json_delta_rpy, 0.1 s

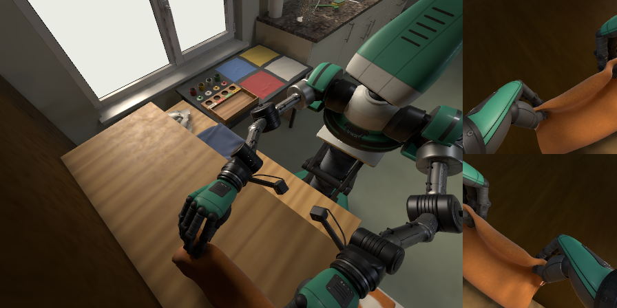R 819 -76 522, 84 18 -52, 51 9 86, 2, tips 16 35 125, 21 51 126, 4 53 127, -12 44 120, -28 48 109. L 821 100 529, 84 -19 -51, -50 10 -86, 2, tips 16 -35 125, 22 -52 126, 7 -53 126, -12 -45 120, -28 -49 109. Base. Camera 821 46 949, -39 -43 -81, -68 73 -6

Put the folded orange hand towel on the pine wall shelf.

{"right": {"position": {"x": 1.7, "y": -0.3, "z": -4.9}, "rotation": {"roll": -0.1, "pitch": 0.3, "yaw": 0.1}, "grip": 0.00}, "left": {"position": {"x": 0.8, "y": 0.5, "z": -3.8}, "grip": 0.00}}
